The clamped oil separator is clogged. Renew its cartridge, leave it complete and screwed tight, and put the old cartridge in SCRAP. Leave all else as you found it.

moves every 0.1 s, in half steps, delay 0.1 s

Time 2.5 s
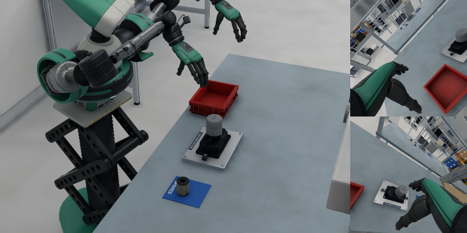C533 R516721653501600500579499439096t515488623i521606624m504606625r487607622l472604602e442684602 L553715725500600499420500560096t515512623i521394624m504394625r487393622l472396602e492705803

hold
hold
hold
hold
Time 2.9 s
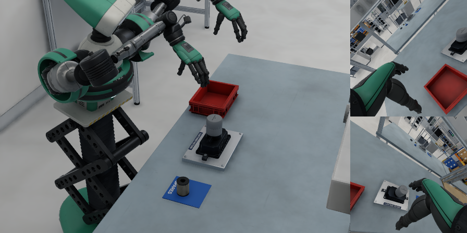C533 R516721653501600500579499439096t515488623i521606624m504606625r487607622l472604602e442684602 L554715726500600499420500560096t515512623i521394624m504394625r487393622l472396602e492705804

Lr500502501
Li501500500m501500500r500525500l501510505
Li502500500m502500500r501555484l504540505
Li502500500r502558458l507562483
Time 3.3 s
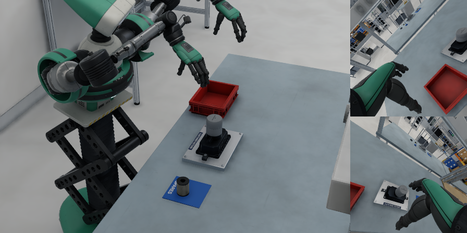C533 R516721653501600500579499439096t515488623i521606624m504606625r487607622l472604602e442684602 L554715726500600499420500560096t515512623i522395624m505394625r488425620l473413609e492705804

Lr502535448l506550456
Lr501511464l503521457
Lr501501485l500501478
Ll500499495
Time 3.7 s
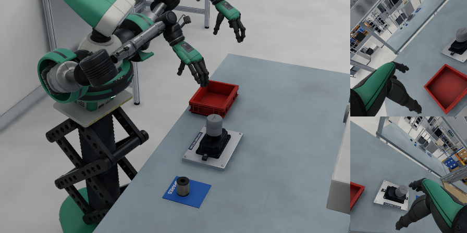C533 R516721653501600500579499439096t515488623i521606624m504606625r487607622l472604602e442684602 L554715726500600499420500560096t515512623i523394624m506394625r490460568l479462565e492705803

Ll501500498
Rr500498500 Ll501500498
Ri501500500m501500500r500475500l501490505
Ri502500500m502500500r501445484l504460505 Ll500500498
Ri502500500r502442458l507438483
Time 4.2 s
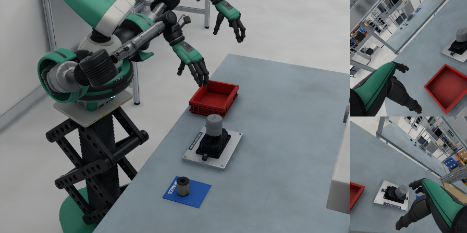C533 R516721653501600500579499439096t515488623i522605624m505606625r488575620l473587609e442684602 L554715726500600499420500560096t515512623i523394624m506394625r490460566l479461561e492705803

Rr502465448l506451456
Rr501489468l503479457
Rl500499478
Rr501500498l500500495
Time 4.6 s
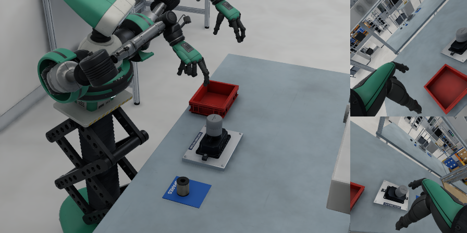C533 R516721653501600500579499439096t515488623i523606624m506606625r490539571l479539564e442684602 L554715726500600499420500560096t515512623i523394624m506394625r490460566l479461560e492705803

R497500493t500503501i500494501m500497500r500501496l500500496 L497502493500504500500t500497501i500506501m500503500
R486506468500496500500t500509501i500488501m500491500r500501496 L493508466500522500500t500495501i500508501m500505500
R476512440500490500500t500512501i500486501m500488500 L487516436500540500500i500507501m500505500
R467518413500486500500t500512500i501488500m500488500 L481522408500556500500t500495501m500505500
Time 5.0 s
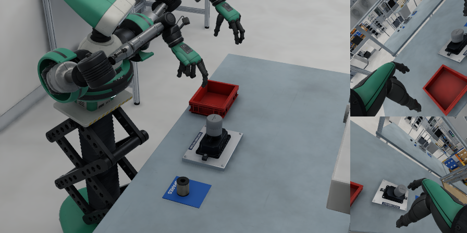C533 R514722648501600500581499442084t515497624i523593626m506598625r490540567l478539560e437686597 L553717720500600499430500571092t515508624i523402625m506398625r490460566l479461560e497707802

R462520400500486500500t500511500i501491500m500488500 L478526395500564500500t500495500m500505500
R459522395502486500500t500505500i500496500m500495500 L476528391500568500500t500494501i500502500m500502500r500500499l500499499
R461522397500484502500t500506500i500498500m501495500 L478528391500570498500t500484502i500508501m500507501r500500497l500500498
R460522399500484502500t500505500i500499500m500498500 L478528391500570498500t500496500i500501500m500503500r500500499l500500499
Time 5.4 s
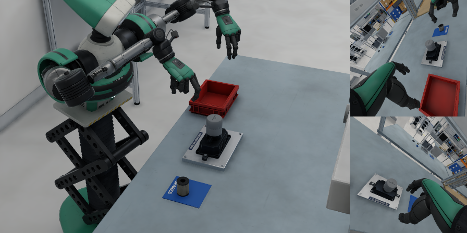C533 R506727627501600500587499451065t515506624i524585626m506587625r490540566l478539560e420695583 L548723698500600500469500595079t515499625i523406626m506404626r490460565l479461559e515716789

R460520399500486500500t500515499i499494499m500494499r500500497l501501498 L478528393500568500500t500491501i500503501m500506500r500499498l500500498
R461520397500486500500t500504500i500498500m500498500r500500499l501500500 L476526393500568500500t500508498i501496499m501497499r500500502l500500501e574544385
R461520397500484500500t500497500i500501500r500500501 L476526391500568500500t500508499e560536380
R459520397500484500500r500500501l500500501 L476526391500568500500e550528374
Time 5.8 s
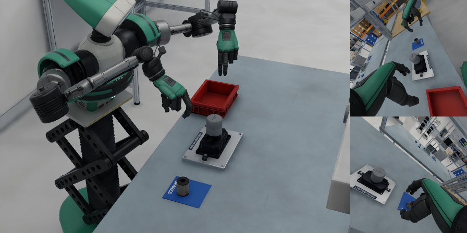C533 R500730608501600500591499459053t515515624i524582625m506584625r490540565l479539559e406701578 L544728679500600500511500599077t515497625i524406626m506406625r490460565l478461559e528724773

R459520397500486500500 L476528393500568500500
R460522399500486502500t500498500 L476528393500568500500i500499500
R462520402500486500500 L478528393498568500500
R466518411500486500500 L478528393498568498500
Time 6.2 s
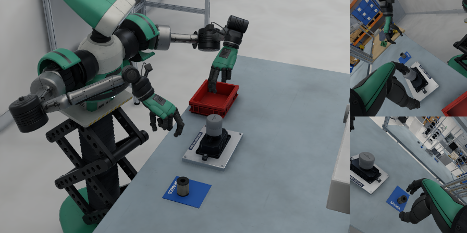C533 R491735585500600500595500470059t515509624i524584625m506584625r490540566l479539560e386710577 L539734654499600500561500579085t515503625i524404625m507403625r490460566l478461560e537729739

R471514426500488500500e462508506 L478526395500566498500
R484506458 L479522406500560498500
L484518423498550500500
R500500502 L491512457498528500500
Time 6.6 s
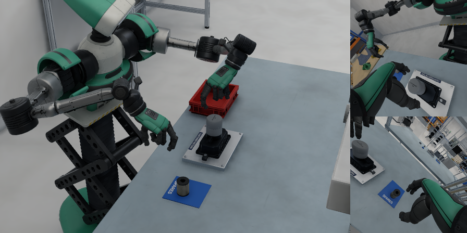C533 R487737575500600500597500475060t515509624i524584625m506584625r490540566l479539560e381711578 L535739636500600501586500550085t515503625i524403625m507403625r490460566l478461560e535727718

hold
hold
hold
L500498500500500500500
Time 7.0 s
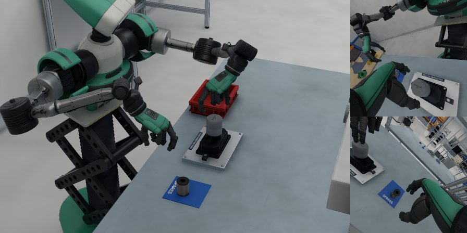C533 R487737575500600500597500475060t515509624i524584625m506584625r490540566l479539560e381711578 L535740633500600500590500543085t515503625i524403625m507403625r490460566l478461560e533725711

Lm500501501
L500514500500504500500t500496500i500505500m500506501
L500538502500508500500m500505500
L498558502500512500500t500496500i500505500m500505500
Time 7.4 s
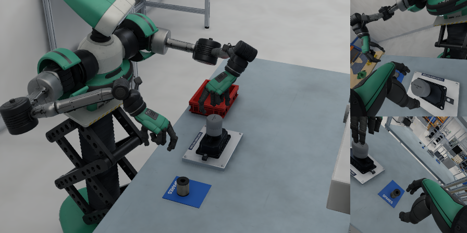C533 R487737575500600500597500475060t515509624i524584625m506584625r490540566l479539560e381711578 L535742633500600500591500542079t515501625i524407625m507407626r490460566l478461560e532725710

L498566502500514500500t500496500i500505500m500505500
L498566500500514500500t500496500i500505500m500505500
L498564500500512500500t500496500i500505500m500505500
L498546502500510500500t500496500i500505500m500505500e499514504
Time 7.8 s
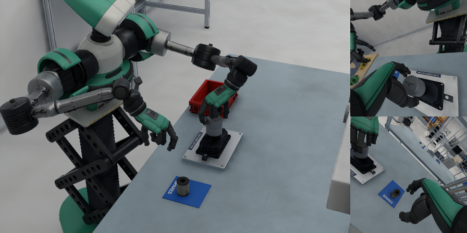C533 R487737575500600500597500475060t515509624i524584625m506584625r490540566l479539560e381711578 L534755633500600500594500533068t515496625i524413625m507413625r490460566l478461560e532731711

Lt500496500i500505500m500505500
L500502502t500496500i500505500m500505500
Lt500496500i500505500m500505500
Lt500496500i500505500m500501500
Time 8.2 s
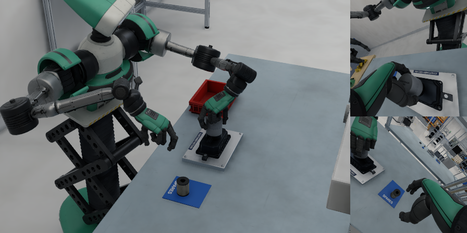C533 R487737575500600500597500475060t515509624i524584625m506584625r490540566l479539560e381711578 L534759633500600500596500530057t515491625i524419625m507419626r490460566l478461560e532733711

Lt500496500i499500500
Lt500491500i499505500m500506499r500500499
Lt501473495i499514498m499515496r500500497l501499498
Lt503458488i498523495m499523493
Lt504455485i498524494m499524492r500500497l501500497
Lt504454484i497526493m500526491r500500497l500500498
L500498498500482500500r500500497l500500498
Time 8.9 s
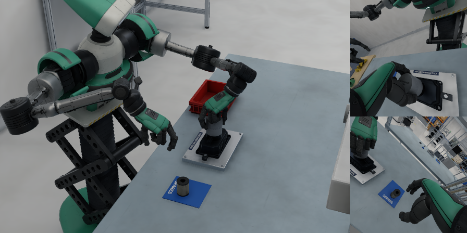C533 R487737575500600500597500475060t515509624i524584625m506584625r490540566l479539560e381711578 L534759633500600500595500530050t515486624i524422625m506420625r491460563l479461557e532733711

L500498498500454500500i497526494r500500497l500500498
L500500498498426500500t505454484r500500497l501499498
L502500498498404500500
L503500497498390500500t511453484i496524494r499499498l500499498
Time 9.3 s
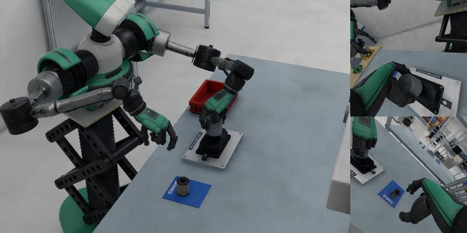C533 R487737575500600500597500475060t515509624i524584625m506584625r490540566l479539560e381711578 L534759633500600501584500554050t510487624i526423625m508420625r491460560l479460554e533736718

L505500497498386500500e509508584
L504500499498386500500
L504500501498388500500t507453484m498526492r500499499l500499498
L503500503498388498500
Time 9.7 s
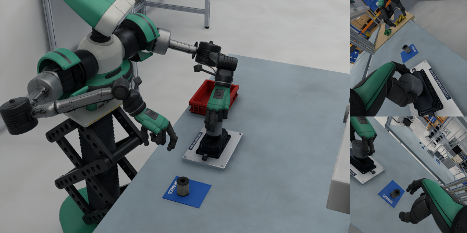C533 R487737575500600500597500475060t515509624i524584625m506584625r490540566l479539560e381711578 L534759633500600501514499599050t516487625i526423625m507421625r490459558l479459552e535738735

L503500503498388498500
L503500503498388500500t503454484r500499499
L503500505498388500500
L503500505498388498500
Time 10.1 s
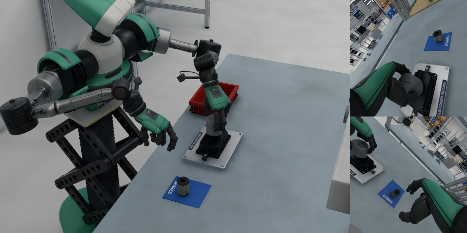C533 R487737575500600500597500475060t515509624i524584625m506584625r490540566l479539560e381711578 L534759632499600500441499581050t519487625i525422625m506422625r490458556l478458551e535738731

L501498504500388498500e491490418
L501498504500390498500e491462416
L499500504500394498500e496418425
L499500506500394498500t500454484m500524492r500499499e494370433
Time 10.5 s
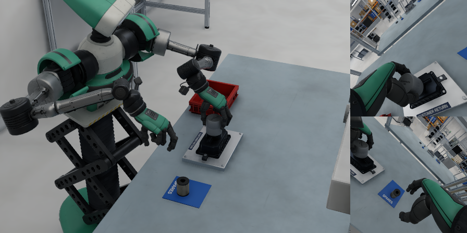C533 R487737575500600500597500475060t515509624i524584625m506584625r490540566l479539560e381711578 L535759632499600500402499517050t520487625i525422625m506422625r490458556l478458551e533731715

L501500506500392498500e480352432
L503498507500388498500e460366428
L503498507500388498500t499453484e448400428
L503498507500388498500e443432431
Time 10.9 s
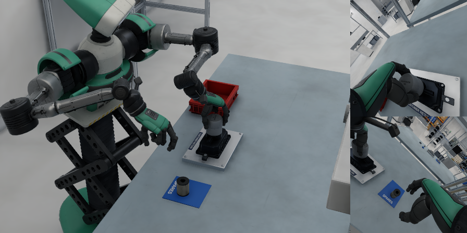C533 R487737575500600500597500475060t515509624i524584625m506584625r490540566l479539560e381711578 L534759633500600499417499445050t519488624i525423625m506423625r490457556l478458551e527705701

L501496506500390500500e444454437
L501496506500398500500e447466444
L499496506500412500500e456480456
L499496506500438500500e471490471
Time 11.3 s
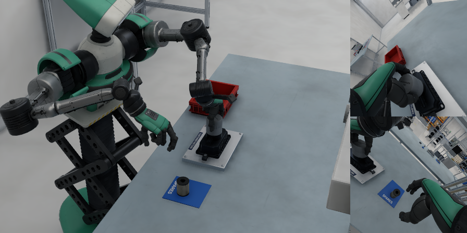C533 R487738575500600500597500475060t515509624i524584625m506584625r490540566l479539560e381711578 L534759633500600500475500403050t516489624i525424625m506423625r490457556l478458551e517698690

L499496506500470500500
hold
hold
hold
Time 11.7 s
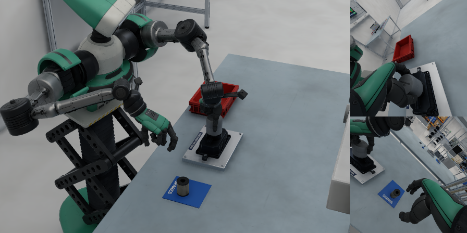C533 R487737575500600500597500475060t515509624i524584625m506584625r490540566l479539560e381711578 L535759633501600499496499400051t514489624i525424625m506423626r490457556l478458551e515697688

Lt501474496i498511498m500512497
L499494504t499500500i500501500m500501500
Lt500501500i500499500m500499500
Lt501500500i500498500m500498500
Lt501499500i500497500m500497500
L498500500500504502500t500500499i500497500m500497500
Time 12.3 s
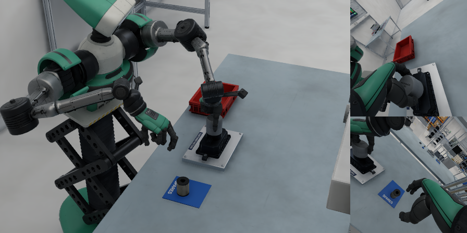C533 R487737575500600500597500475060t515509624i524584625m506584625r490540566l479539560e381711578 L535758634501600500496500400057t515494624i525423626m506421626r490457556l478458551e515697688

L497500495500528502500t500503499i500492500m500492500r500501504l500501503
L498500491500556500500i499492500
L499500494500584500500t500500501i499495500m500496500r500502506l501502506e505460526
L500500498502600500500t500498501r500501504l500501504
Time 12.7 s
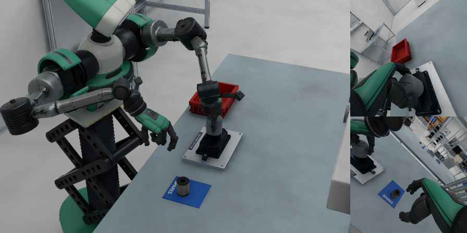C533 R487737575500600500597500475060t515509624i524584625m506584625r490540566l479539560e381711578 L534758632500600500470500405067t515496624i524415626m506414626r490458559l478459554e515693691

L500500502502608500500t500497501r500500504l500500503
L500500502502608500500r500500502l500500502e524456569
L500500502500608500500t500498500r500500502e536474579
L500500502500610500500r500500502
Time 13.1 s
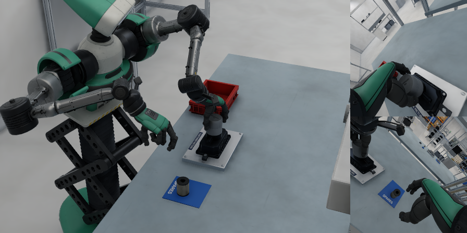C533 R487737575500600500597500475060t515509624i524584625m506584625r490540566l479539560e381711578 L535758632500600500413500451064t515493625i524414626m506414626r490459564l478460558e520685703

L498500502502610502500l500500501
L498498502502608500500r500501501
L497500503500608500500e534508599
L500500502500610502500l501501501
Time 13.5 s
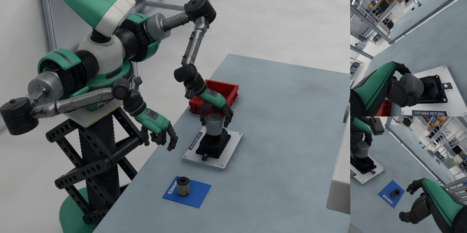C533 R487737575500600500597500475060t515509624i524584625m506584625r490540566l479539560e381711578 L534758632500600500403500526063t515492625i524414626m506414626r490460566l478460559e528685722

L500502502502610502500e527530592
L500504502502608502500
L502502502500600502500e518538561
L502500500500592502500
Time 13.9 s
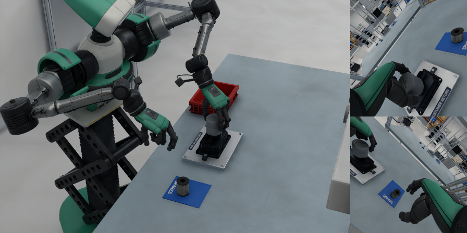C533 R487737575500600500597500475060t515509624i524584625m506584625r490540566l479539560e381711578 L534758633501600501449500586063t515492625i524414626m506414626r490460566l479461560e533692738

L502500500500588502500
Re500498500 L500502500502588502500e519568506
L500500500500588502500e520582492
L502502500502594502500
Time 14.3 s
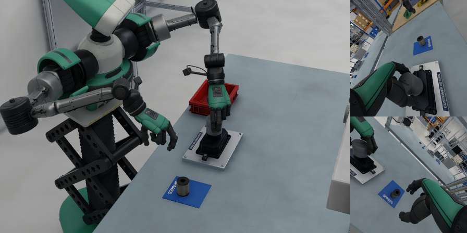C533 R487737575500600500597500475060t515509624i524584625m506584625r490540566l479539560e381711578 L534758633501600501508499600063t515492625i524414626m506414626r490460566l479461560e536704740

L502500502502602502500
L500498500502608502500
L498498500500608502500
L498500500500596500500
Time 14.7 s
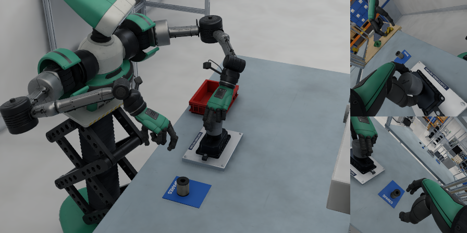C533 R487737575500600500597500475060t515509624i524584625m506584625r490540566l479539560e381711578 L535758633500600500571500570063t515492625i524414626m506414626r490460566l479461560e537714727

L500500500500580500500e482502421
L500498500500550500500
hold
L500500502
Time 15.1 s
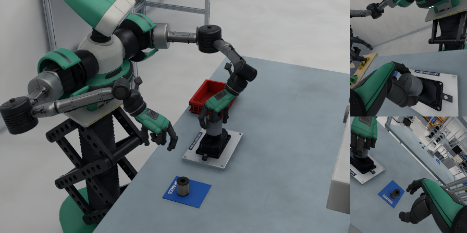C533 R487737575500600500597500475060t515509624i524584625m506584625r490540566l479539560e381711578 L534758633499600499595501531063t515492625i524414626m506414626r490460566l479461560e535714716

hold
hold
hold
Lt500496500i500504500m500505500
hold
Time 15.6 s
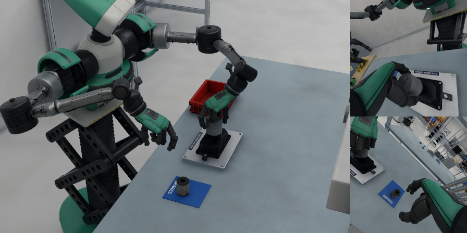C533 R487737575500600500597500475060t515509624i524584625m506584625r490540566l479539560e381711578 L534758633500600500595500530063t515492625i524414626m506414626r490460566l479461560e535714716

Lt500496500i500504500m500505500
Lt500496500i500505500m500501500
Lt500496500m500500499
Lt500495500i500503500m500504499
Lt502477496i499511498m500513497r500499498l500500498
Lt503461489i498520496m499521494r500500497l500500497
L500500500500488500500t504455485i498523495m499524493l501500497
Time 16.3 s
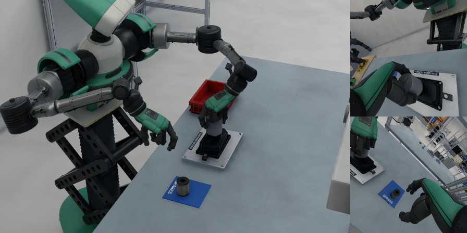C533 R487737575500600500597500475060t515509624i524584625m506584625r490540566l479539560e381711578 L534758633500600500595500530053t515486625i524420626m506418625r490460565l479461559e535714716

L500498500500462500500t505454484i497525495m499526493r500500497l501499497
L500500500500432498500r500500497
L500500500500408498500m500526492r500500497l500500498e515484585
L500500500498396500500r499500497l500500498
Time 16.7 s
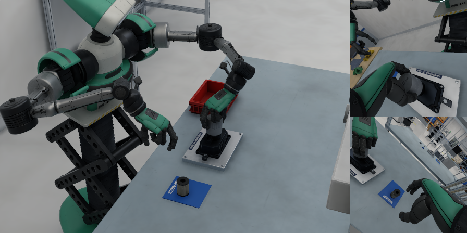C533 R487737575500600500597500475060t515509624i524584625m506584625r490540566l479539560e381711578 L534758633500600501581499559050t516485625i524420625m505419625r491460561l479460555e537713727

L502502500498390500500
L502502500498392500500t503455483m500525492r500499497l500499498e496460565
L502502500498400500500
L502502500498404500500
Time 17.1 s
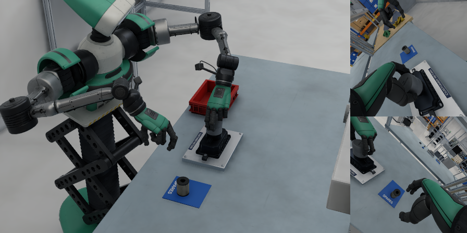C533 R487737575500600500597500475060t515509624i524584625m506584625r490540566l479539560e381711578 L534758633500600500519500598050t516485625i524420625m506419625r490460558l479460553e536706741

L504502501500406500500i497526494r499499499l500499499e488448499
L504500501500408500500
L504500501500404498500
L506500501500394498500t502455484r500498499l500499499
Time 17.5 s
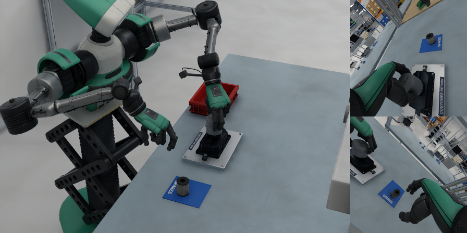C533 R487737575500600500597500475060t515509624i524584625m506584625r490540566l479539560e381711578 L534758632499600500457500590050t516485624i525420625m506419625r490459557l478459552e534697738

L506500501500388498500e482462421
L506500501500388498500
L506500501500388498500
L505498503500388498500e470492402
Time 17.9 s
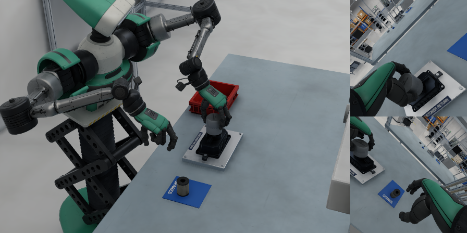C533 R487737575500600500597500475060t515509624i524584625m506584625r490540566l479539560e381711578 L534758632499600500407500536050t516485624i525421625m506420625r490457556l478458551e531692721

L505498503500388498500
L505498503500388498500e465510407
L503498503500388498500
L502498502500388498500e462524418
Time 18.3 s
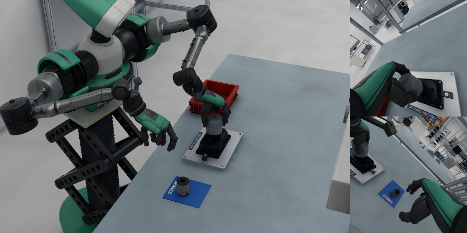C533 R487737575500600500597500475060t515509624i524584625m506584625r490540566l479539560e381711578 L534758632500600499405499469050t516486624i524422625m506421625r490457556l478458551e526692707

L502498502502388500500i497523495m500523493e456516427
L500498502502390500500e455510433
L500496502500400500500e461512445
L498498502500414500500e466514456
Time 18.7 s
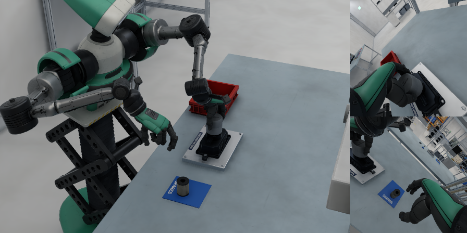C533 R487737575500600500597500475060t515509624i524584625m506584625r490540566l479539560e381710578 L535758632500600500462500408050t513486624i524422626m505420626r490457556l478458551e516696690

L498498502500440500500e474504468
hold
hold
L498498500500500502500
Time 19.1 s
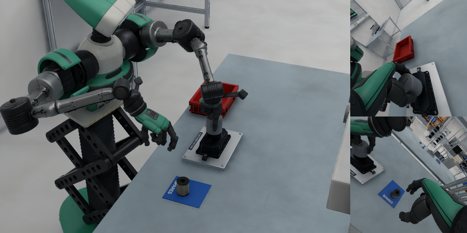C533 R487737575500600500597500475060t515509624i524584625m506584625r490540566l479539560e381711578 L535758632501600500495500400050t513486624i524422626m505420626r490457556l478458551e513697686

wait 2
Lt506455485i497523495m500523493
L496496499t502477496i499511498m501512497
Lt499500500i500500501m500501500
Lt499501500i500499500m500499500
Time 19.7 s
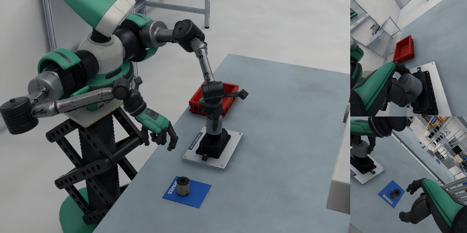C533 R487737575500600500597500475060t515509624i524584625m506584625r490540566l479539560e381711578 L535758632500600500495500400051t514486624i525421626m506419626r490457556l478458551e513697686

L498496500t499501500i499499500m499499500
Lt500501500i499499500m500499500
L498498500500504500500t500503500i499498500m500498500
L498498500500528500500t501508499i500492499m500492499r500501502l500501501e510494510
